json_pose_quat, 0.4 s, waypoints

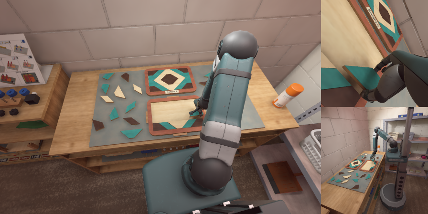R 440 -198 69, -20 -23 -95, 98 -6 -19, 33, tips 15 15 124, 16 81 125, 6 45 63. Base. Head -13 57. Camera 8 158 906, 53 -12 -84, -22 -98 0
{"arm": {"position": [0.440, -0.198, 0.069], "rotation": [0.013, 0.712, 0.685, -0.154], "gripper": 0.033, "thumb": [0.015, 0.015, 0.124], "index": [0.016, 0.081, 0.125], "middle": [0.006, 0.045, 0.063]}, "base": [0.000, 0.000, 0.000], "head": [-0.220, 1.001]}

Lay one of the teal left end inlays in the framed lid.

{"arm": {"position": [0.442, -0.197, 0.057], "rotation": [0.013, 0.713, 0.684, -0.153], "gripper": 0.018, "thumb": [0.016, 0.024, 0.123], "index": [0.016, 0.073, 0.124]}}
